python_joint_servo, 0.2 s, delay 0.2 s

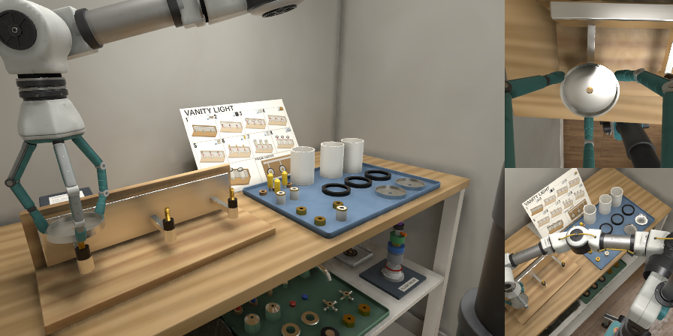R joints 79 -15 -101 36 -90 77 0, 568 224 139, 0 0 -100, -61 -79 0, 80, tips 0 -45 199, 41 24 199, -41 24 199. Torso joints 514. Base. Camera 36 349 369, 66 -69 -30, -73 -68 -3
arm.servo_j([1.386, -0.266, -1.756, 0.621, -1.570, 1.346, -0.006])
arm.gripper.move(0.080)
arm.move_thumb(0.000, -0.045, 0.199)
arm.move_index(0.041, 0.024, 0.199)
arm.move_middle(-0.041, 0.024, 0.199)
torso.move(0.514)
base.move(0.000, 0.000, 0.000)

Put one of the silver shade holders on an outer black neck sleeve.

arm.servo_j([1.383, -0.265, -1.758, 0.624, -1.573, 1.339, -0.002])
arm.gripper.move(0.066)
arm.move_thumb(0.000, -0.032, 0.198)
arm.move_index(0.023, 0.013, 0.197)
arm.move_middle(-0.022, 0.013, 0.197)
